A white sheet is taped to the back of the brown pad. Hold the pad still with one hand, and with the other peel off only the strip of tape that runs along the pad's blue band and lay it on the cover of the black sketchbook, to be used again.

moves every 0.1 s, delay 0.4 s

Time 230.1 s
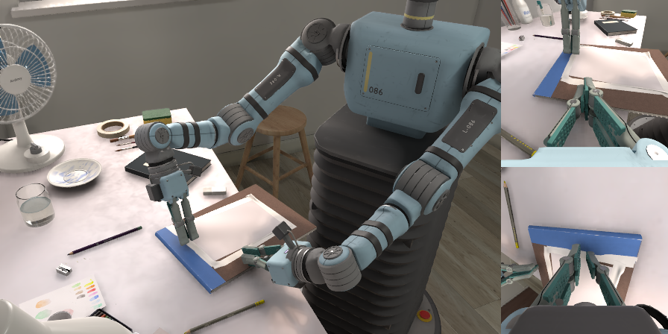C532 R464665443527591467442542569014e491627502 L501664424431546557564500577000e584622429

R497502500
hold
hold
hold
R498503499
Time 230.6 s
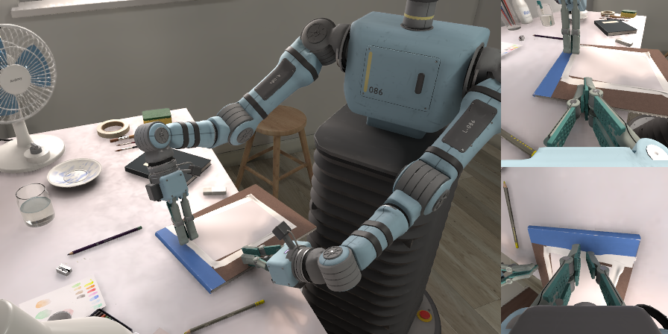C532 R464665444527591467442543569014e491626502 L501664424431546557564500577000e584622429

R498503500
R497502500
hold
hold
R498502499
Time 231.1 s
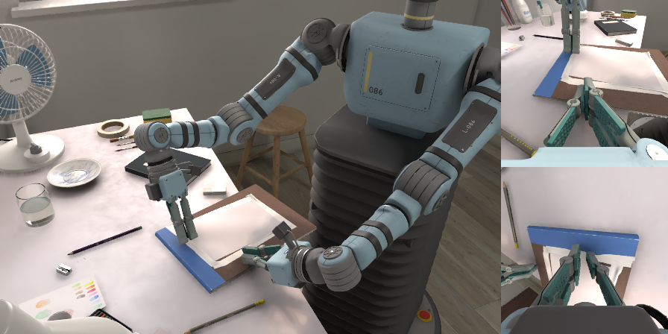C532 R464665444527591467442542569014e490626503 L501664424431546557564500577000e584622429

hold
R498502500
hold
R497503500
hold
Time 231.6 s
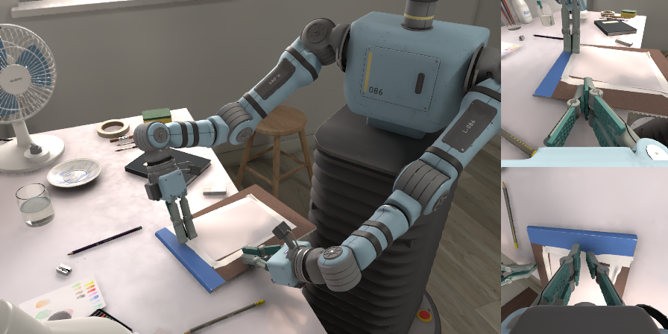C532 R463665444527591467442542569014e490626503 L501664424431546557564500577000e584622429

hold
R498502499
hold
R498502500
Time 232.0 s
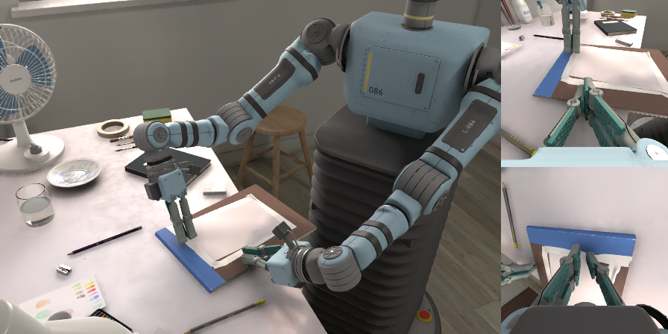C532 R463665445527591467442543569013e490626503 L501664424431546557564500577000e584622429

hold
hold
R498502499
hold
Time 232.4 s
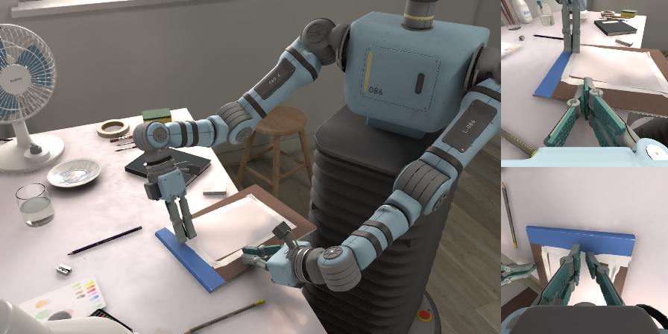C532 R463665445527591467442543569014e490626503 L501664424431546557564500577000e584622429

hold
hold
R498502499
hold
R497502500
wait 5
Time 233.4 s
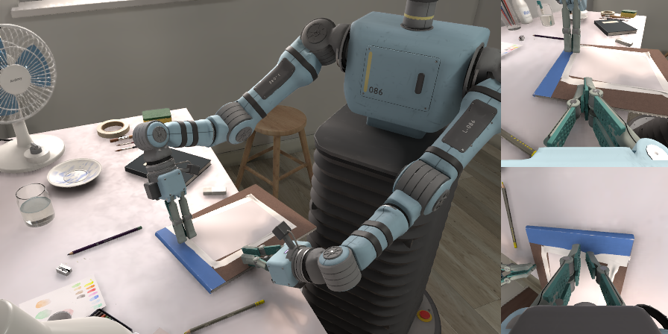C532 R463665445527591467442543569014e490626503 L501664424431546557564500577000e584622429

R497502500
hold
hold
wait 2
R498502500
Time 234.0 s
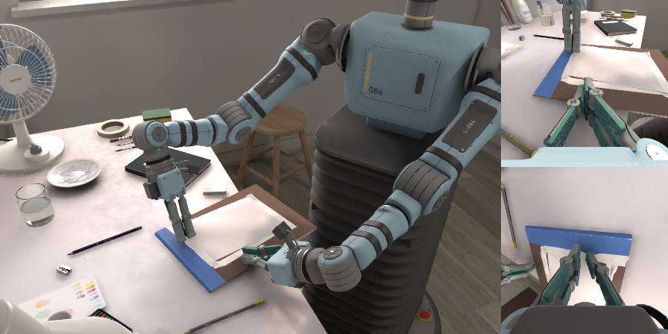C532 R462665445527591467442543569014e490626503 L501664424431546557564500577000e584622429

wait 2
R497503499
hold
R497502499
hold
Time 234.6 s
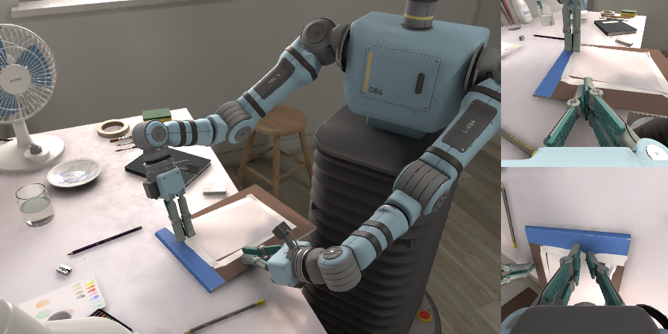C532 R462665446527591467442543569014e490626504 L501664424431546557564500577000e584622429

R498502500
R498502500
hold
hold
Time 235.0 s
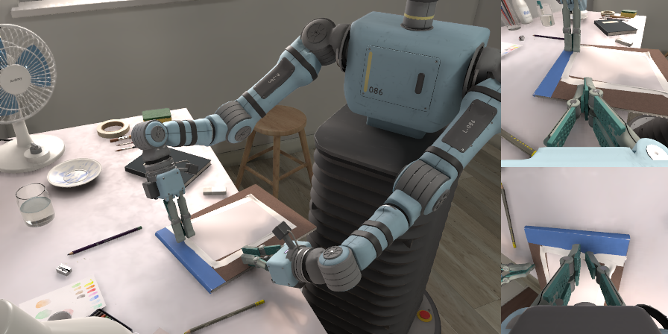C532 R462665446527591467442543569013e489626504 L501664424431546557564500577000e584622429

hold
R498502500
R497502500
hold
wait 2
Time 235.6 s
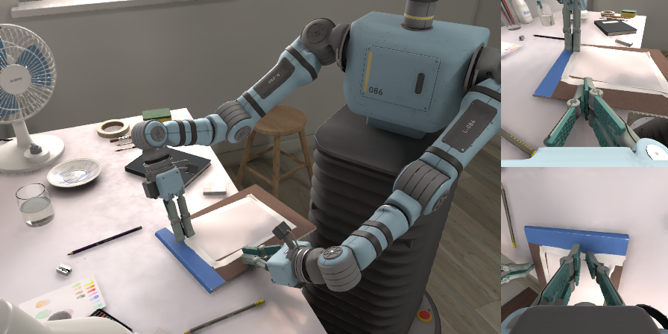C532 R462665446527591467442543569014e489626504 L501664424431546557564500577000e584622429

R498502499
R498502500
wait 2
R498502499
R497502499
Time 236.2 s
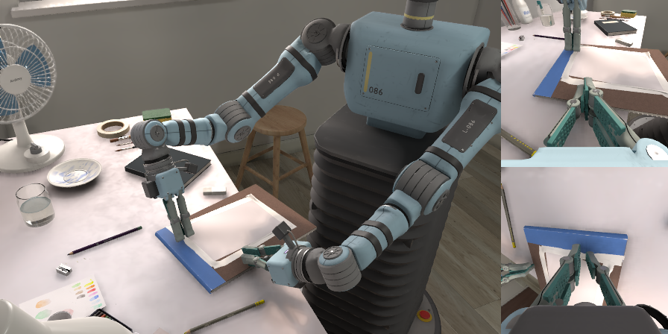C532 R461665446527591467442543569014e489626504 L501664424431546557564500577000e584622429

hold
hold
R498502500
hold
R498503500
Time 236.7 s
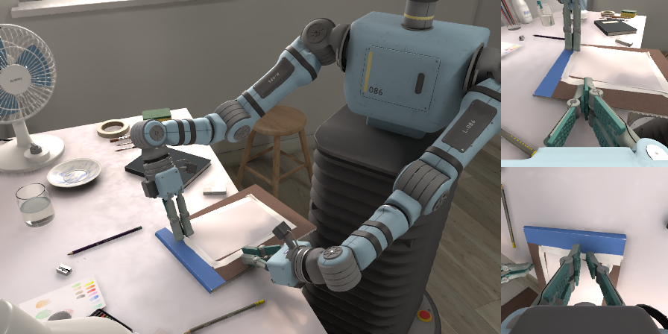C532 R461665446527591467442543569014e489625504 L501664424431546557564500577000e584622429

hold
hold
R498502499
hold
R498502500
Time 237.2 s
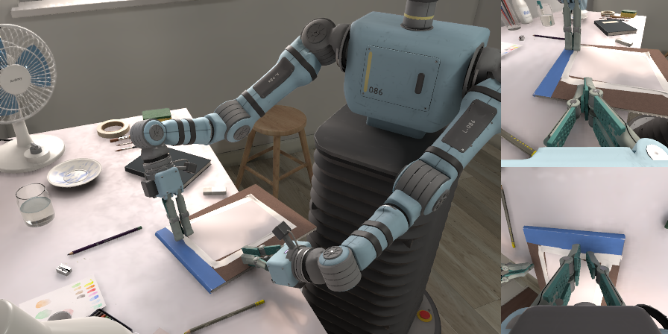C532 R461665447527591467442542569014e489625504 L501664424431546557564500577000e584622429

hold
hold
R498502499
R497502499
hold
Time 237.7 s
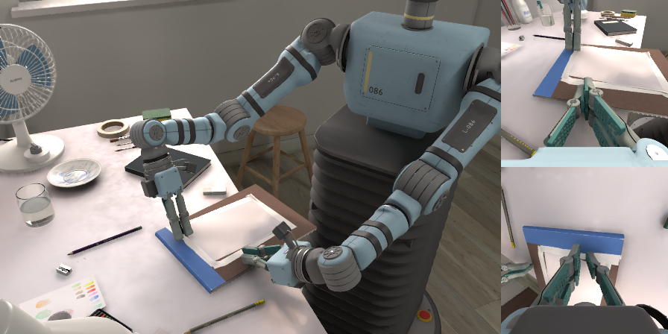C532 R460665447527591467442542569014e489625505 L501664424431546557564500577000e584622429

hold
R498502500
hold
hold
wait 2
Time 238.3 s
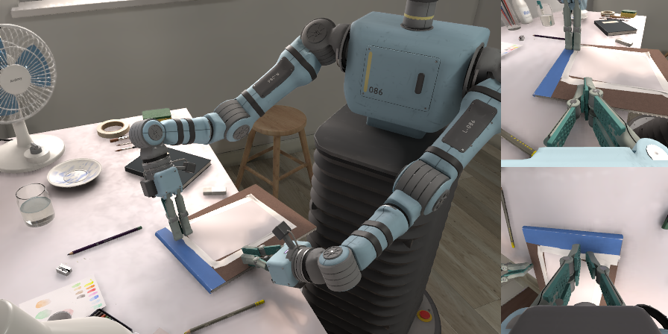C532 R460665447527591467442543569014e489625505 L501664424431546557564500577000e584622429

R498501499
R498499499
R498497500
R497495500
R495496502498500498500
R492497505496500496500
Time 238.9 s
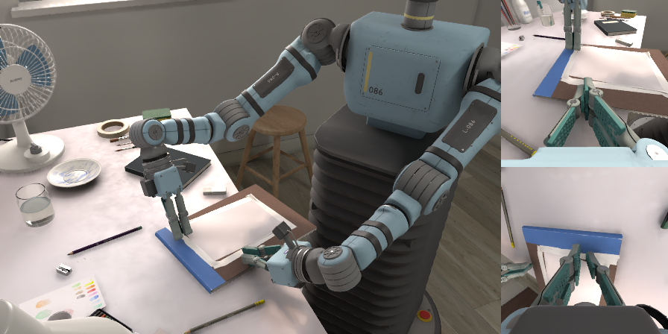C532 R460665447527591467442542569014e488625505 L501664424431546557564500577000e584622429

R489499510495500495500
R487499511494500495503
R486500513493500494500
R487501512493500494504
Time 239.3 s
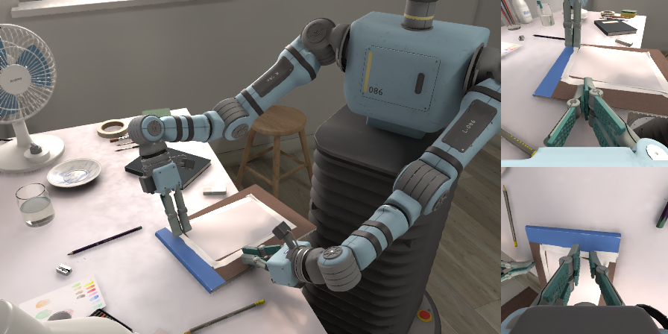C532 R459663448527590466442544569015e488624506 L501664424431546557564500577000e584622429

R487501512493500494500
R489501510494500495500
R490502508495500496500
R494505504
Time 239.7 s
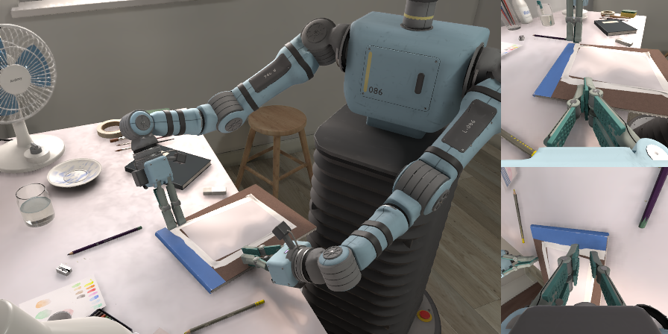C532 R455662453534585459446553565018e484621510 L501664424431546557564500577000e584622429

R496507501499500499500
R498509499
R498509498
R499508498
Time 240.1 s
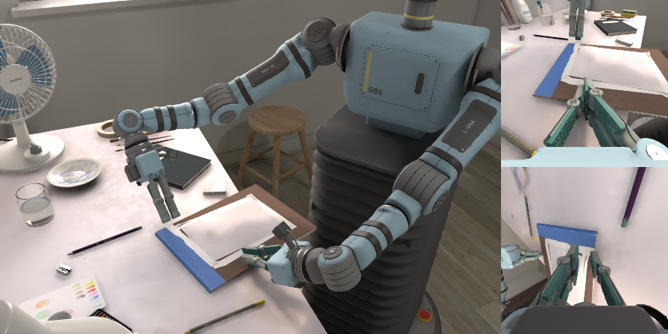C532 R451662458540577451450563559020e481617512 L501664424432546557564500577000e584622429

R499507498
hold
R498504499
hold
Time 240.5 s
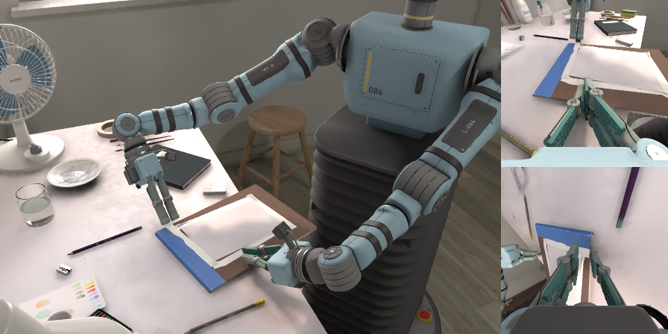C532 R451664458541576450450565558020e481616512 L501664424431546557564500577000e584622429

hold
hold
R499502498501500500500
R499502498502500501500
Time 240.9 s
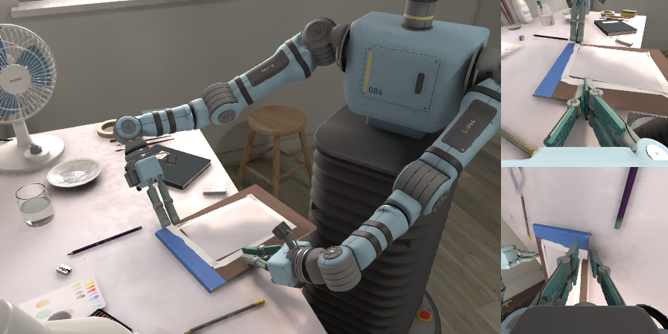C532 R451666458541577450450564558020e481616511 L501664424431546557564500577000e584622429

R499503497503500502500
R499503498503500502500
R499504497503500502500
hold
R500504497501500501500
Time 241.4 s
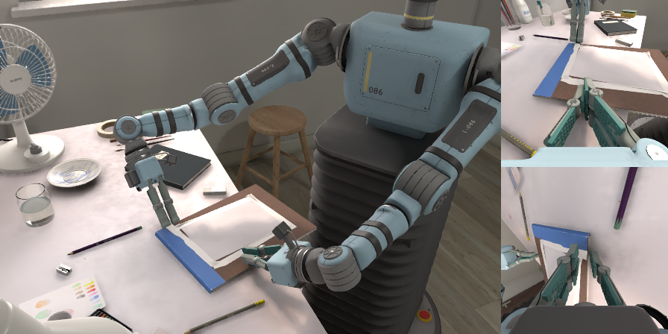C532 R451666458540577451450563559020e481617511 L501664424431546557564500577000e584622429

R500504496501500500500
R500504496
R501504496
L499509501
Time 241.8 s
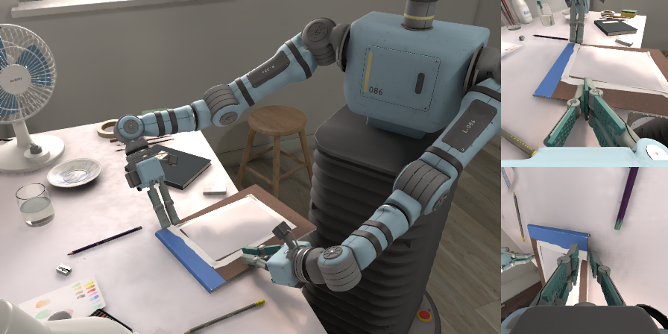C532 R451666457538580454448559561020e482618511 L501664424431546557564501577000e584622429

hold
R500504497
hold
hold
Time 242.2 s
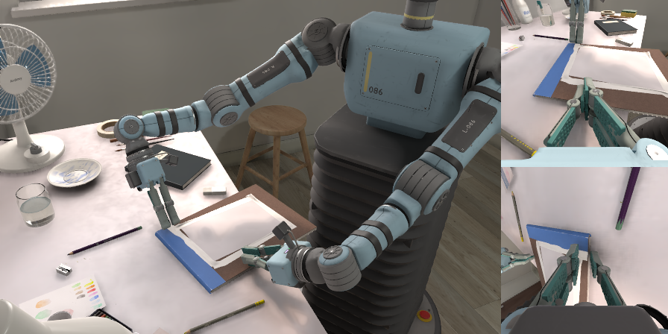C532 R451666457537581455447558562020e482618511 L501664424431546556564501577000e584622429

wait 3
R499503497
hold
R499502497
hold
R499501497
hold
hold
